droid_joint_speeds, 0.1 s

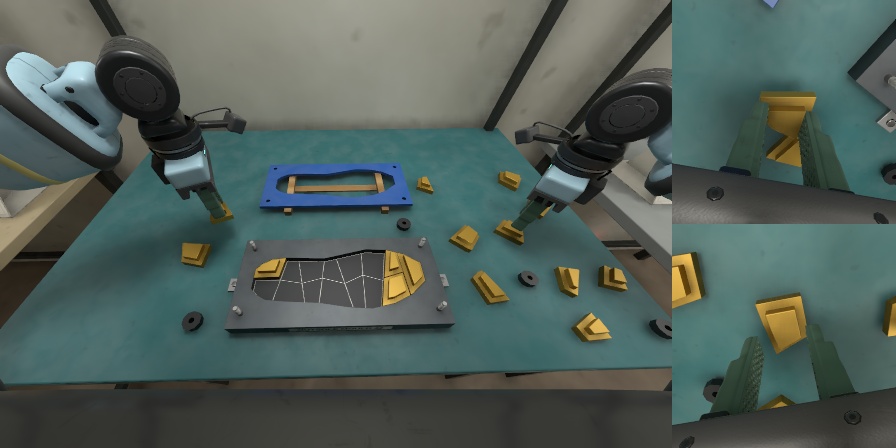R joints 116 65 -77 105 90 -100 -3, 491 -367 54, -1 -1 -100, 69 -72 0, 35. L joints 119 46 -76 107 92 -103 -4, 498 223 82, 0 0 -100, -91 -42 0, 26. Torso joints 344. Base. Head 0 52. Camera 210 0 388, 62 0 -78, 0 -100 0

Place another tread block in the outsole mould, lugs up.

[0.00, 0.00, 0.00, 0.00, 0.00, 0.00, -0.01, 0.68, 0.02, -0.17, 0.05, 0.59, 0.16, -0.01, 2.00, 0.87, -0.002, 0.000, 0.000, 0.00, 0.00, 0.00]
